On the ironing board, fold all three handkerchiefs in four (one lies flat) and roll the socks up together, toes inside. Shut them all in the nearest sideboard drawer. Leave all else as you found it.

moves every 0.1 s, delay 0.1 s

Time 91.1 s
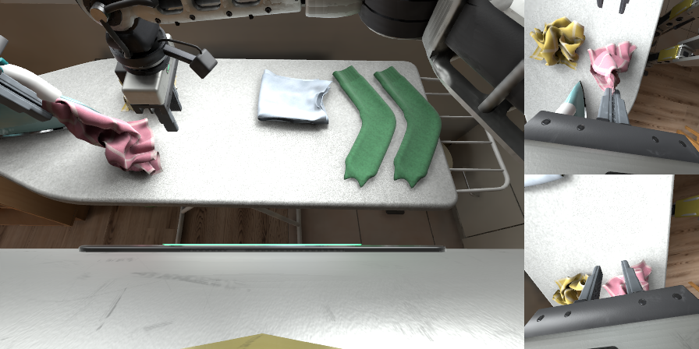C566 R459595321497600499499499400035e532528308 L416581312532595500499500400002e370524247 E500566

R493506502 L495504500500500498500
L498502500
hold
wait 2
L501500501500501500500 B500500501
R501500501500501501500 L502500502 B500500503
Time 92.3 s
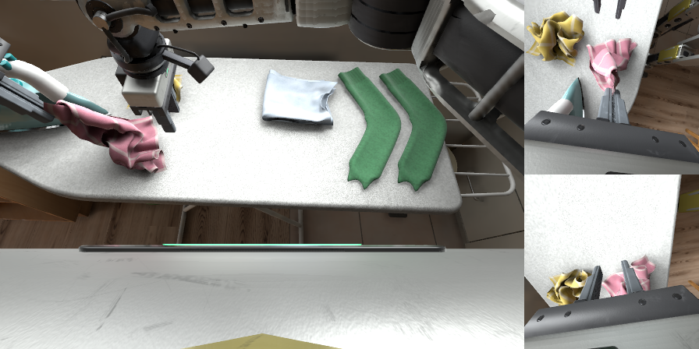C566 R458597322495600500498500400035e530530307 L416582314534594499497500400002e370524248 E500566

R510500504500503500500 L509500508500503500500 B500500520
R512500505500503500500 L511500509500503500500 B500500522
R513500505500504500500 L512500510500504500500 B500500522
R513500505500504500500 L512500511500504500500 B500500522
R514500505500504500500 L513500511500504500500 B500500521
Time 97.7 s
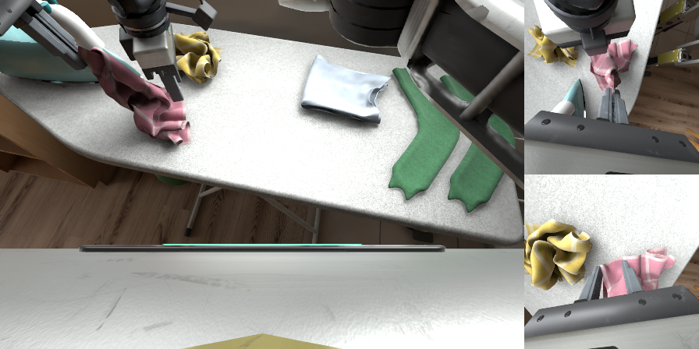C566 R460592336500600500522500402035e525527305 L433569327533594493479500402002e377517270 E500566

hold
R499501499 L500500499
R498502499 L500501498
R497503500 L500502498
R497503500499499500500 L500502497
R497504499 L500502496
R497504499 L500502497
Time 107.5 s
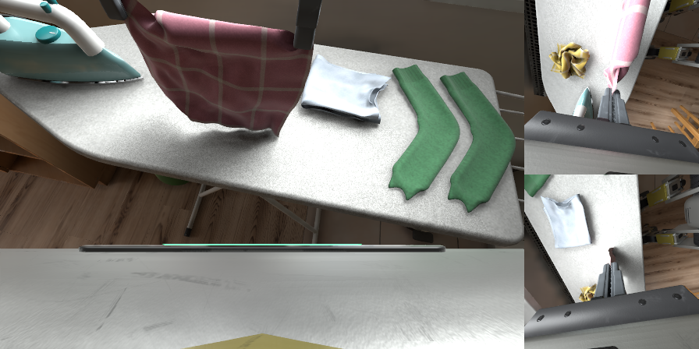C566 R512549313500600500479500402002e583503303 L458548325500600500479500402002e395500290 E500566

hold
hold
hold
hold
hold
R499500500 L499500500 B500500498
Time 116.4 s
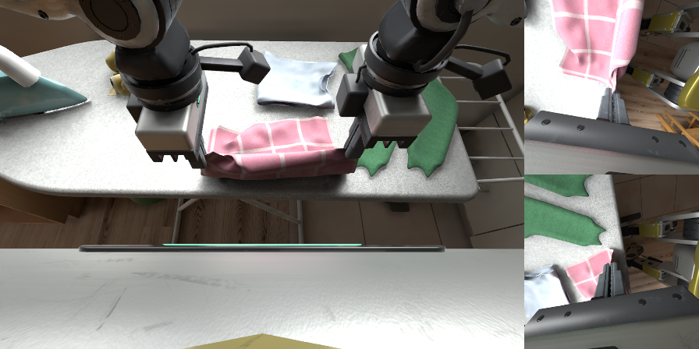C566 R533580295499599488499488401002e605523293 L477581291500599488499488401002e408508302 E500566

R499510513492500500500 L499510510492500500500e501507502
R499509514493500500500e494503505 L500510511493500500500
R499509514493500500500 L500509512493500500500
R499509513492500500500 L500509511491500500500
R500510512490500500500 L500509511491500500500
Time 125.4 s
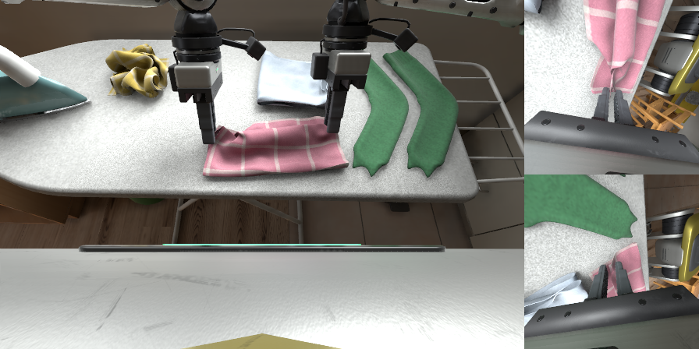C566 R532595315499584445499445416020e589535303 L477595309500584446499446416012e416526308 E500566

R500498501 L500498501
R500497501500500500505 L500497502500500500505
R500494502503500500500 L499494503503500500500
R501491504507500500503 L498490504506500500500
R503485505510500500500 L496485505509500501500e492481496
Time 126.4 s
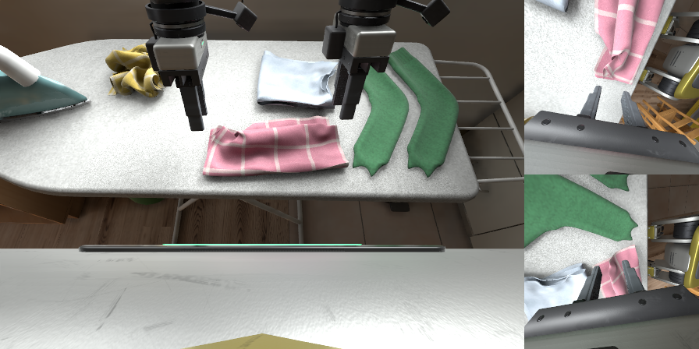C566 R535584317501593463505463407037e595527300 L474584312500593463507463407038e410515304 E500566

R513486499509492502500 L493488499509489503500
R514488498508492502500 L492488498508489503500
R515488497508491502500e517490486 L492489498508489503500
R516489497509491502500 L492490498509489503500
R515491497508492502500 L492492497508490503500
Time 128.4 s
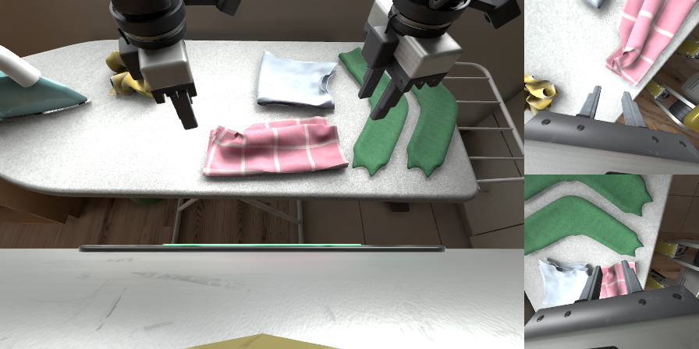C566 R542579314500600494522494403034e609522289 L472579311499600494526495404038e404506299 E500566

R489513499503508500500 L511512501503511499500
R489514499503508500497 L511513501502511500500
R490514499502507500500 L510513501502510500500
R490513500502507500500 L510512501502510499500
R490514500501507500500 L510513500502510499500
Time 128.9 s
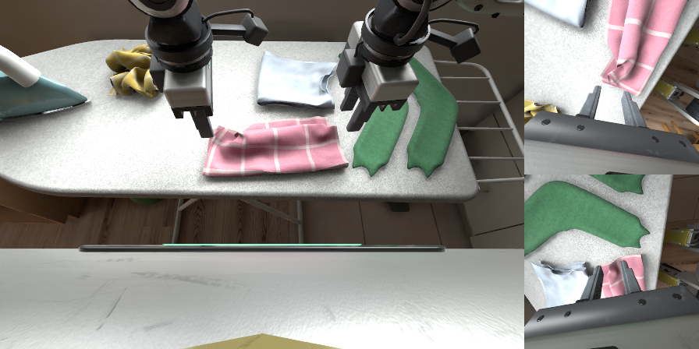C566 R536586313500600499509499400031e605526292 L478586312499600499507499400038e410509303 E500566

R490514500501506500500 L510514500501510500500
R493515500500505500500 L507515500500509500500
R495515500500504500500 L504515500500507500500
R498515500 L502514500500504500500e505504503
R500513500 L501512500
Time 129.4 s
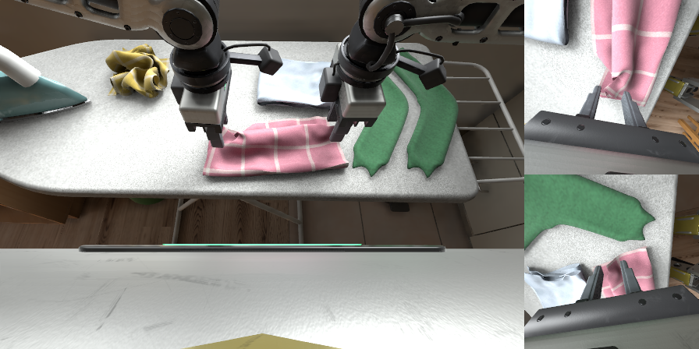C566 R532594313500600499499499400031e602530295 L482594312499600500491500400038e414514306 E500566

R500509500 L500508500
R500506500 L500505500
L500502500
L500500500500500500497
hold
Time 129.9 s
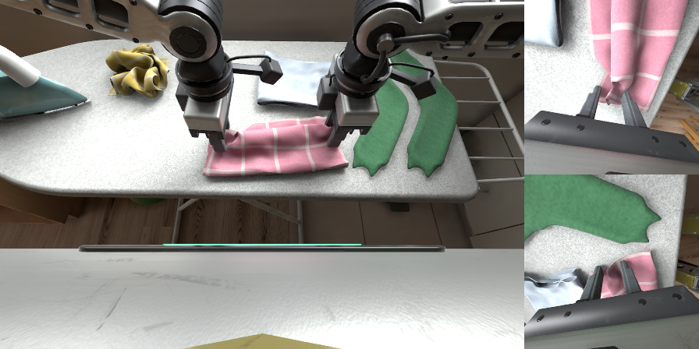C566 R532598313500600500499500400031e601532295 L482597312499600500490500400038e416515307 E500566

L500500500
hold
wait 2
L500500500500500500497
L500500500500500500496
hold
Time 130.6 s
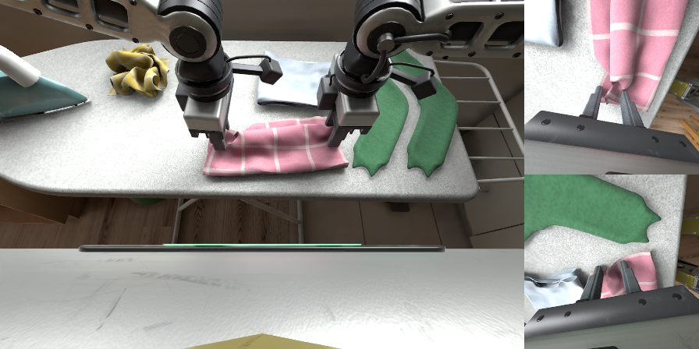C566 R532597313500600500499500400031e601532295 L482597312499600500490500400031e416515307 E500566

L500500500500500500503
R500500500500500500492 L500500500500500500496
hold
hold
hold
R500500500500500500492 L500500500500500500490
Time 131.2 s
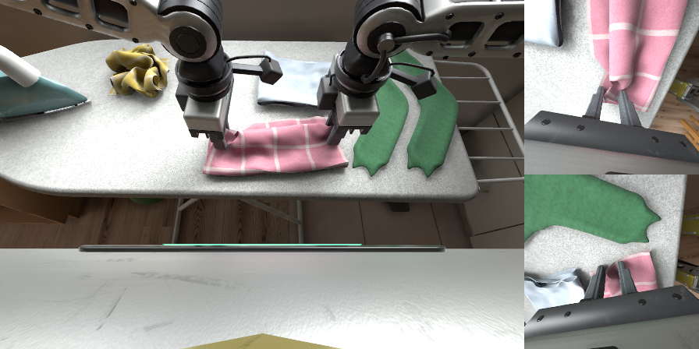C566 R532597313500600500499500400023e601532295 L482597312499600500490500400027e416515307 E500566

hold
hold
hold
R500500500500500500494 L500500500500500500493
hold
R500500500500500500497
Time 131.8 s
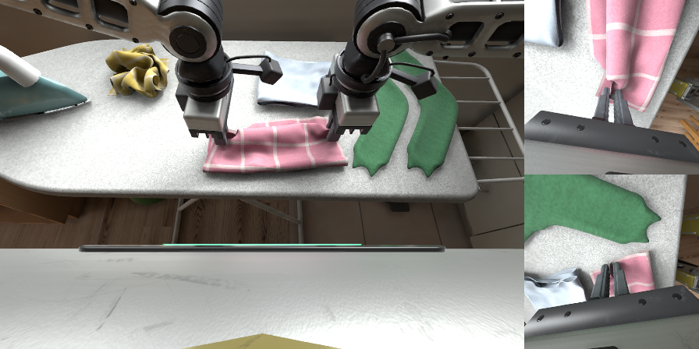C566 R532597313500600500499500400009e601532295 L482597312499600500490500400010e416515307 E500566

hold
R500500500500500500505
hold
hold
hold
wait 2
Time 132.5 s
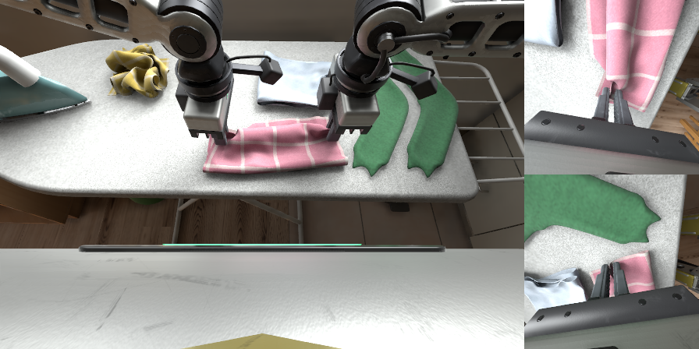C566 R532597313500600500499500400009e601532295 L482597312499600500490500400010e416515307 E500566

R500500500500500500497
hold
hold
R500501500500500500505
hold
hold
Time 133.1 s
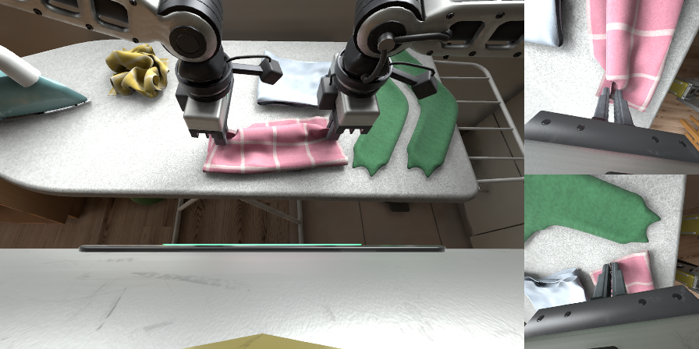C566 R532597313500600500499500400004e601532295 L482597312499600500490500400010e416515307 E500566

hold
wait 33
R500500500500500500495 L500500500500500500496
hold
hold
hold
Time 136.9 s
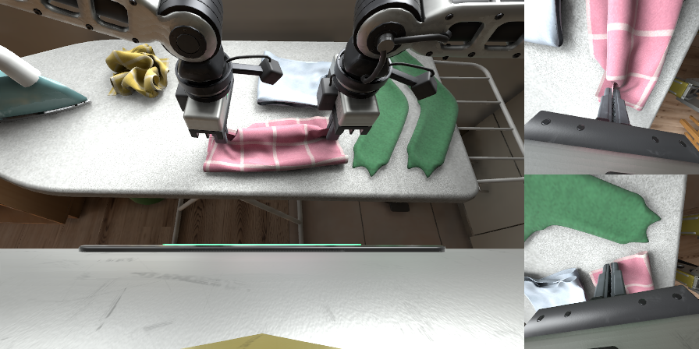C566 R532598313500600500499500400002e601532295 L482597312499600500490500400003e416515307 E500566

L500500500500500500495
R500500500500500500490
hold
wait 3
R500498501502500500500 L500498500502499500500
R499496501503500500500e502494500 L499496500503499500500
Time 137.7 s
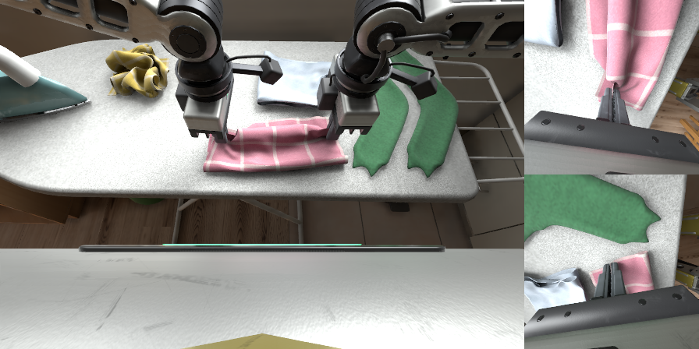C566 R532597313500600500499500400002e601532295 L482597312499600500490500400002e416515307 E500566

R499493500506500500500 L498493500506499499500
R499490500509500500500 L498491501509498499500
R499488501512500500500 L498489500512497499500
R499489501513500500500 L498489500513497500500
R499491501514500499500 L498491500514497500500
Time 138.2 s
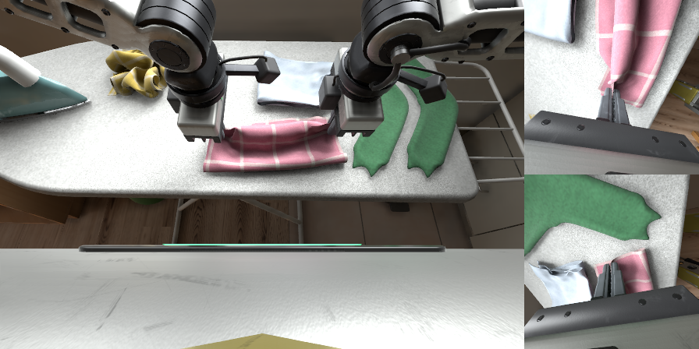C566 R532593314500599516499516401002e603529294 L481592312501599516494516401002e414511305 E500566

R499493502515501499500 L498493500515498500500
R499494503516500500500 L498494500515499499500
R499495503516500500500 L499494501515499500500
R500495503516500500500 L499495501516499500500
R500496503515500500500 L499496500516499500500e513500506
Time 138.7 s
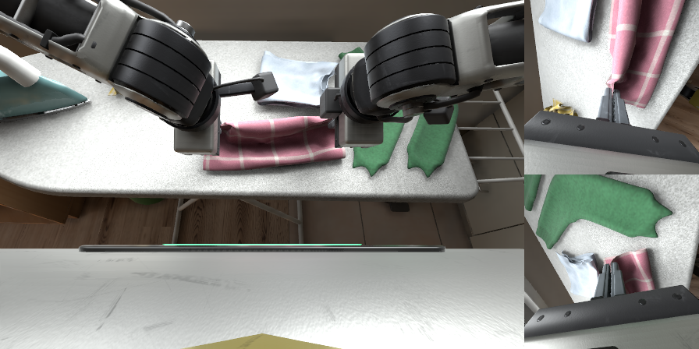C566 R531589315501590543499543410002e603529294 L480588312501591542497542409002e416509306 E500566

R499497503514500500500 L499497500514499499500e514501505
R499499502512500500500 L500498501512499499500
R500499502508500500500 L500499500508499500500
R500500501505500500500 L500500499505500500500
L500500500
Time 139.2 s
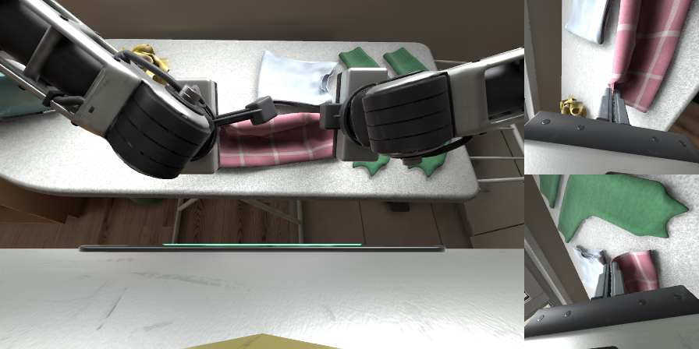C566 R531587316501579561499561421002e601532295 L480587312501580561499561420002e422510308 E500566

hold
hold
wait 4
R500501501 L500501500
R500502501 L500502501
R500505502 L500504501
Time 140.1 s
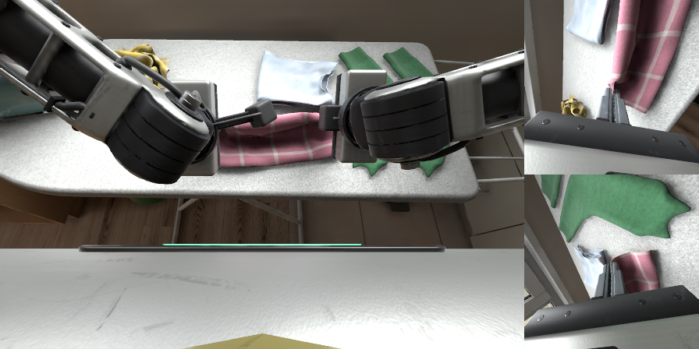C566 R531588317501579562499562421002e601533295 L480587312501579561499562421002e423510309 E500566

R500506502 L499506501
R500507502 L499507501
R500507501 L500506502
R501507501 L501506501500499501500
R501507500e499501500 L500506500
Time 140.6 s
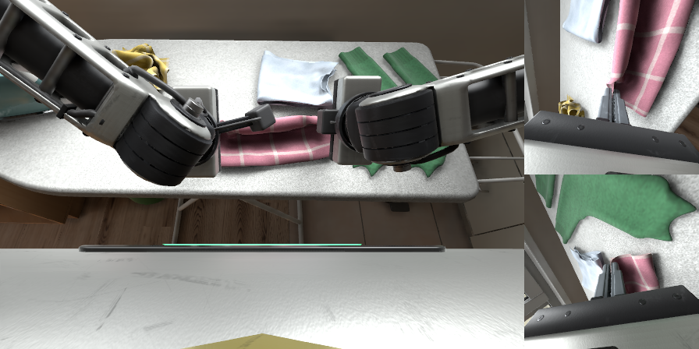C566 R531591317501579562499562421002e601534295 L480590313501579561499561421002e423513309 E500566

R500506499499500500500 L500506498
R499504497498500500500 L500505497499500500500
R500504495497500500500 L500505495498500500500
R500504493497500500500 L500504494
R500503492497500500500 L500504492499500500500
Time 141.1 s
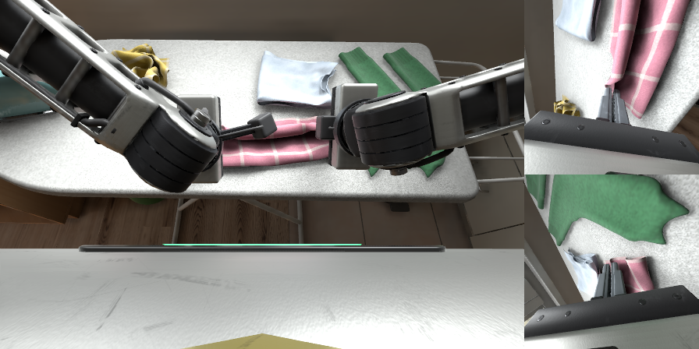C566 R531594316501581559499559419002e601535295 L480593311500580560499560420002e425515310 E500566

R500502493497500500500 L500503493499500500500
R500501495 L500501495499500500500
R500500497 L500501496
R500500498
hold
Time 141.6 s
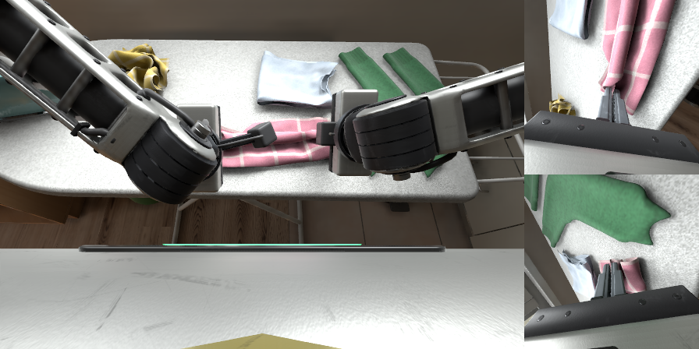C566 R531595313501583556499556417002e601536295 L480594308500581559499559419002e426517310 E500566

hold
hold
R500500500500500500510 L500500500500500500510
R500500500500500500504 L500500500500500500504
R500500500500500500508 L500499500
R500499500 L500499500500500500497
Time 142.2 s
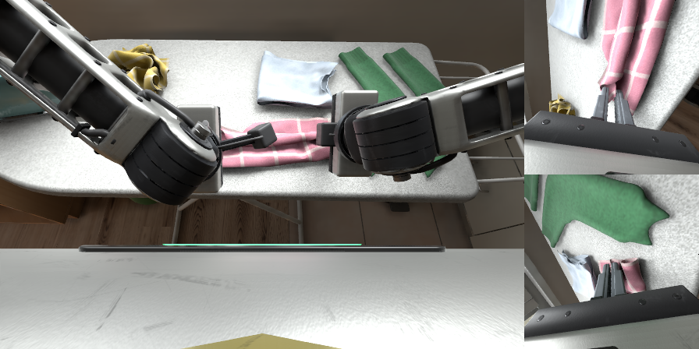C566 R531595313501583556499556417003e600536295 L480594308500581559499559419012e426517310 E500566

hold
L500500500500500500508
hold
hold
R500499500500500500511 L500499500500500500511
L500498500
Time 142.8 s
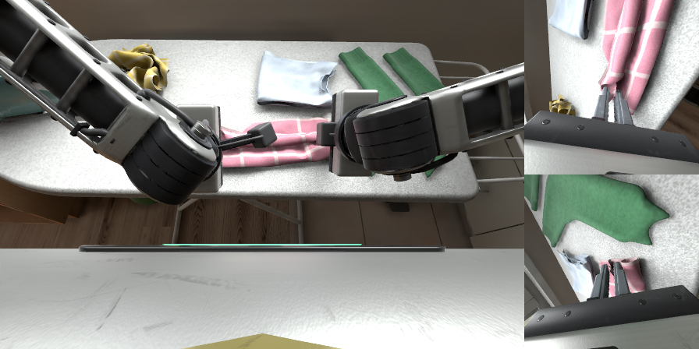C566 R531595313501583556499556417010e600536295 L480594308500581559499559419010e426517310 E500566

R500497500498500500512 L500497500498500500506
R500496500496500500500 L500496500495500500500
R500494500493500500500 L499493501492500500500
R501491500489500500500 L499490500488500500500
R501488500487500500500 L499489499485500500500e481481490
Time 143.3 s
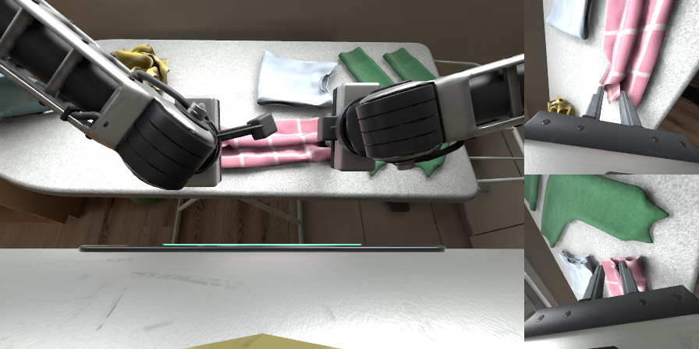C566 R531593313501586551499551414026e601533295 L480592308500585553499553415027e422514309 E500566

R500489499486499500500 L499490500484500499500e481483489
R500490500485499500503 L499491501485500499500
R500492502485500500500 L499492502485500500500
R500493503485500500500 L499493503484501500500
R500493504485500500500 L499494504484500500500
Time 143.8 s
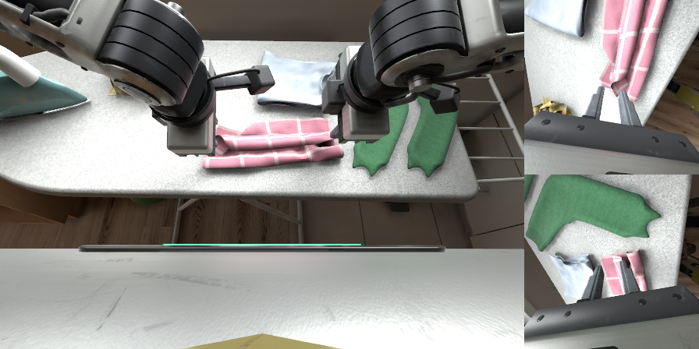C566 R532588313500595530500530405029e603527294 L479587308500595531499531405027e413506304 E500566

R500494505485500500500 L498495505486500500500
R500495505487500500500 L499497505487500500500
R500497504490500500500 L499498504490500500500
R501498503493500500500 L499499503493500500500
hold
